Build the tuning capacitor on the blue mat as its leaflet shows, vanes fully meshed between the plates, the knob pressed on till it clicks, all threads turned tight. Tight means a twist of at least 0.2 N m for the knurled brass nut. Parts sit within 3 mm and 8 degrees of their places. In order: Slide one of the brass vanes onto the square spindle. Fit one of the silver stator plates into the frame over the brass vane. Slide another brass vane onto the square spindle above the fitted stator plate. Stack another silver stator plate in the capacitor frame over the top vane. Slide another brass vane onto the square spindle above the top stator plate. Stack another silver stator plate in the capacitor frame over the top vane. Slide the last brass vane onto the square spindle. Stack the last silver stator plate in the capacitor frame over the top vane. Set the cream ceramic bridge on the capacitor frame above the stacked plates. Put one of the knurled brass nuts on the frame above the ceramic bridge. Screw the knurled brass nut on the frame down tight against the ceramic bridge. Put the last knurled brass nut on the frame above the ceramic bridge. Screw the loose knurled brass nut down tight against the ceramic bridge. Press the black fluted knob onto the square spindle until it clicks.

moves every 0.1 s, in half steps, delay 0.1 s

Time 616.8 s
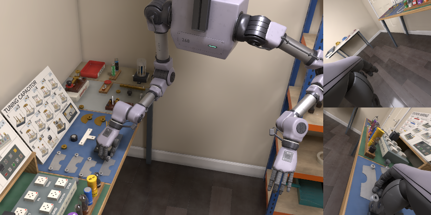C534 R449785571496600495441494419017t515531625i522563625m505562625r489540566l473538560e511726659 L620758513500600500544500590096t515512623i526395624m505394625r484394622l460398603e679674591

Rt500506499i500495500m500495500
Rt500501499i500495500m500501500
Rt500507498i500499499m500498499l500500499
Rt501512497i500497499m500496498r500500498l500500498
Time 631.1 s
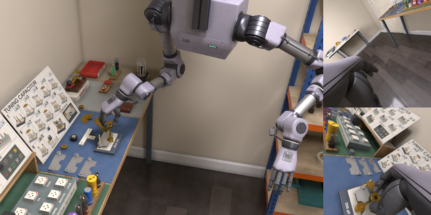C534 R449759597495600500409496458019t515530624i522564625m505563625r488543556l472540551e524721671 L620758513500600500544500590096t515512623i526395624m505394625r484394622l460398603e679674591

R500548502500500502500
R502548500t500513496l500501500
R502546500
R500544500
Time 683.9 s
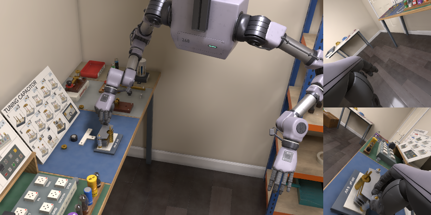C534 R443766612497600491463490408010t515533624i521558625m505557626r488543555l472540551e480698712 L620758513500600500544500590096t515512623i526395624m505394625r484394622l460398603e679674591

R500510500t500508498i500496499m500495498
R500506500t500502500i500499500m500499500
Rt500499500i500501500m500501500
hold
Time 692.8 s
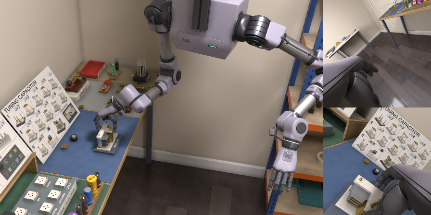C534 R445765598499600499402500520055t514511624i524581625m505581625r488542558l472539553e519725659 L620758513500600500544500590096t515512623i526395624m505394625r484394622l460398603e679674591

Rt500499500i500501500
Rt500499500i500501500m500501499
Rt500498500i500502500m500502500
Rt500496500i500504500m500504500
Rt500497500m500504500r500499502l500500501
Ri500503500r500499505l500499503
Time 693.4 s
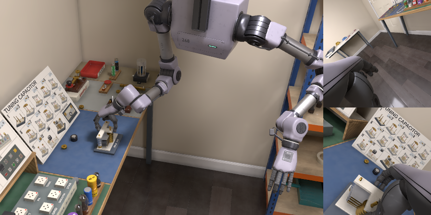C534 R445766598499600498402500520062t514508624i524585625m505585625r488542558l473538554e519725659 L620758513500600500544500590096t515512623i526395624m505394625r484394622l460398603e679674591

Rt501500500r500499506l500499504
Rr500499505l500499504
Rr500499504l500500503
hold
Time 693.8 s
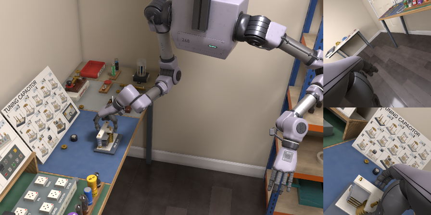C534 R445766598499600498402500520065t515507624i524587625m505587625r489540564l473537558e519725659 L620758513500600500544500590096t515512623i526395624m505394625r484394622l460398603e679674591

hold
R500484500500496500500
R498466500500490500500t500502500i500498500m500498500
R486448497500476500500t500505500i500495500m500495500
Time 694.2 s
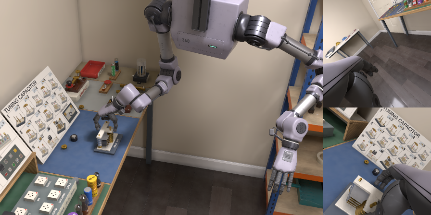C534 R445764598499600498402500518065t515507624i524587625m505587625r489540566l473538559e519725659 L620758513500600500544500590096t515512623i526395624m505394625r484394622l460398603e679674591

R469446493500460500500t500508500i499491500m500491500
R443474489500444500500t500510500i499490500m500490500
R423506487500434500500t500501500i500499500m500499500
R415526485500430500500t500506500i500498500m500498500r500501498l500500499
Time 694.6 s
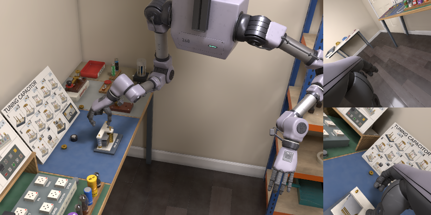C534 R437756596500600499401500487047t515515625i523577625m505577625r489540566l473538559e510725664 L620758513500600500544500590096t515512623i526395624m505394625r484394622l460398603e679674591

R413532485500428500500t500501500i500498500m500498500r500501500l500500501
R414534483500428500500t500504500i500495500m500495500r500500501
R414532483500428500500t500500499i500499500m500499500l500500501
R414534483500428500500t500506499i500498499m500498499r500500499l500500499
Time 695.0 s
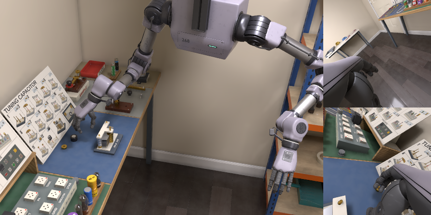C534 R419763592501600500421500439042t515518625i523575625m505575625r489540566l473537560e481720679 L620758513500600500544500590096t515512623i526395624m505394625r484394622l460398603e679674591

R415536485500430500500t500501500i500498500m500499500r500500499l500500499
R419542486500430500500i500499500m500499500r500500499
R423544487498434502500t500503500i500498500m500498500l500500499
R441534491498450502500t500501500i500499500m500499500r500500501l500500501
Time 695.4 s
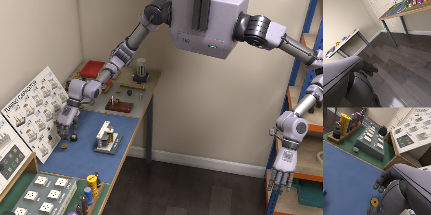C534 R402771589500600501460501408039t515519624i523574625m505574625r489540565l473538559e458711678 L620758513500600500544500590096t515512623i526395624m505394625r484394622l460398603e679674591

R462524494498468502500t500503500m500499500l500500501
R484514498500482500500t500499500
R496506499500494500500
hold
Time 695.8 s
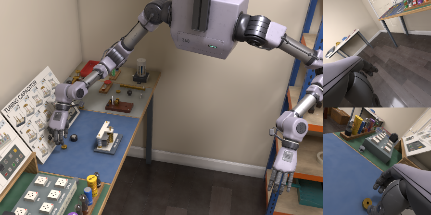C534 R395775588500600500480500402036t515522624i523573625m505573625r489540566l473538560e451708671 L620758513500600500544500590096t515512623i526395624m505394625r484394622l460398603e679674591

hold
R500510500
R502522500
R502536500
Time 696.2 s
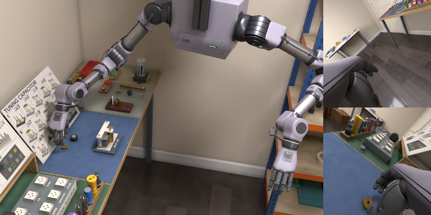C534 R395776588500600500480500402037t515521624i523573625m505573625r489540566l473538560e451709670 L620758513500600500544500590096t515512623i526395624m505394625r484394622l460398603e679674591

R502542500
R500540500
R500528500
R500516500
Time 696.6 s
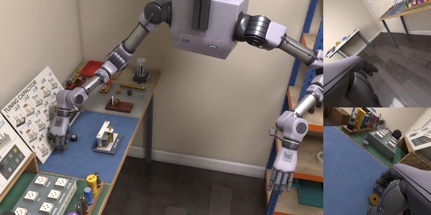C534 R396784588500600500480500402037t515521624i523573625m505573625r489540566l473538560e453711667 L620758513500600500544500590096t515512623i526395624m505394625r484394622l460398603e679674591

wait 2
Rt500501500i500499500m500499500
Rt500505500i500495500m500495500
Rt500508500i499492500m500492500
Rt500510500i499490500m500490500
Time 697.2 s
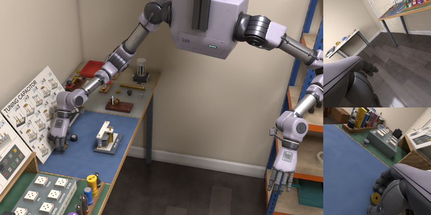C534 R396785588500600500480500402035t515522624i523571625m505572625r489540566l473538560e454712665 L620758513500600500544500590096t515512623i526395624m505394625r484394622l460398603e679674591

Rt500501500i500499500m500499500
Rt500506499i500498499m500498499r500500498l500500498
Rt501510497i500497498m500496498r500500497
Rt501513497i499494499m500493498l500500497
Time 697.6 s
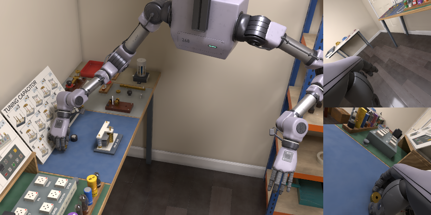C534 R396785588500600500480500402023t515528624i522565625m505566625r489540566l473538559e454712665 L620758513500600500544500590096t515512623i526395624m505394625r484394622l460398603e679674591

Rt501510497r500500497
Rr500500497l500500498
Ri500495499l500500498
Rr500500497l500500498
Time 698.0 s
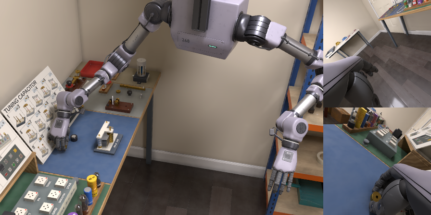C534 R396785588500600500480500402019t515530624i522564625m505565625r489540562l473538556e454712665 L620758513500600500544500590096t515512623i526395624m505394625r484394622l460398603e679674591

Rl500500498
R500498500
R502486500r500501497l500501498
R509468504500498500500
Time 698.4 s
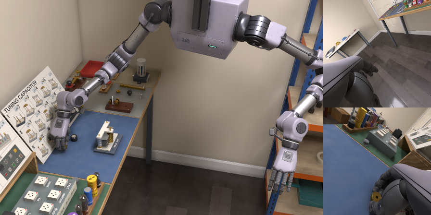C534 R396785588500600500480500402019t515530623i522563625m505565625r489540559l473538554e454712665 L620758513500600500544500590096t515512623i526395624m505394625r484394622l460398603e679674591

R531452517
R555442531500496500500r500501499l500501498
R575442539500496500500
R583444541500496500500
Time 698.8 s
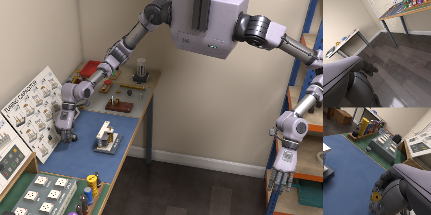C534 R404775592499600500482500402019t515530623i522563625m505565625r488542556l473539552e454708677 L620758513500600500544500590096t515512623i526395624m505394625r484394622l460398603e679674591

R585446542500496498500
R585446543498496498500
R586448546498496498500
R588454544500494498500
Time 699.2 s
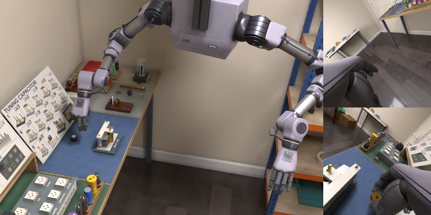C534 R421763601499600500484500401019t515530623i522563625m505565625r488542556l472539551e452696697 L620758513500600500544500590096t515512623i526395624m505394625r484394622l460398603e679674591

R593470543500494498500
R589490542
R570504534498498498500
R544510522500498500500
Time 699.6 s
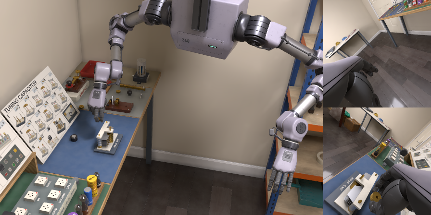C534 R439758611500600500487500401019t515530623i522563625m505565625r488542556l472539551e452682709 L620758513500600500544500590096t515512623i526395624m505394625r484394622l460398603e679674591

R518508510500498500500
hold
hold
hold
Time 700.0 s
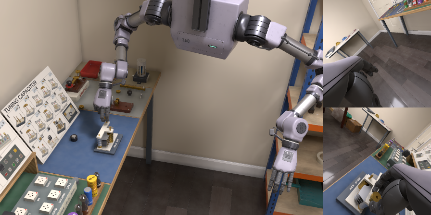C534 R443760613500600500488500401019t515530623i522563625m505565625r488542556l472539551e458684713 L620758513500600500544500590096t515512623i526395624m505394625r484394622l460398603e679674591

hold
R500504500
R502508498
R502512498
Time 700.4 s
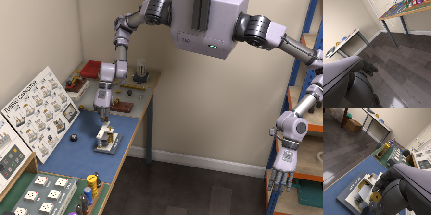C534 R443760613500600500488500401019t515530623i522563625m505565625r488542556l472539551e458684713 L620758513500600500544500590096t515512623i526395624m505394625r484394622l460398603e679674591

R502512498
R500512500
hold
R500502500t500509498i500494498r500501500l500501500
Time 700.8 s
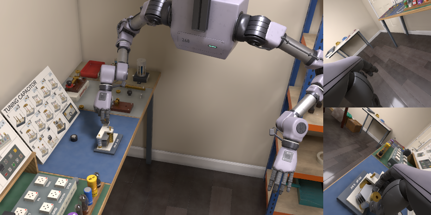C534 R444763612500600500488500401019t515530624i522563625m505565625r488542556l472539551e462688712 L620758513500600500544500590096t515512623i526395624m505394625r484394622l460398603e679674591

hold
hold
R500500500500502500500t500507498i500497499m500496498
R500500500500516500500
R498500498500532500500
